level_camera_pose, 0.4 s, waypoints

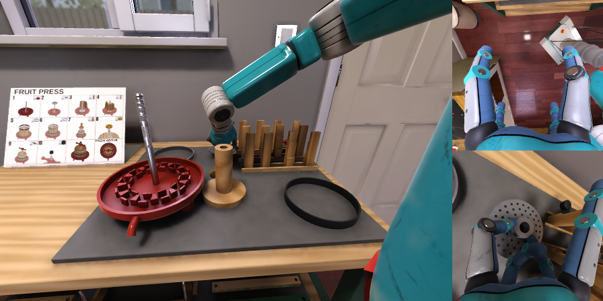R -2 238 562, 9 78 61, 96 10 -26, 24, tips 0 -31 122, 99 0 106, 0 6 120, 17 0 79. L -441 -108 -68, 0 100 0, 70 0 72, 126, tips 0 73 123, 73 0 123, 0 -73 123, -73 0 123. Base. Head -46 24. Camera 295, 0 41 91, 100 0 0
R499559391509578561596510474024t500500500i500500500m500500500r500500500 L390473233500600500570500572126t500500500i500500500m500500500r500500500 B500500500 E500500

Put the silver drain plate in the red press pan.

R484537382506578562597509478009t500514496m500484490r500500501
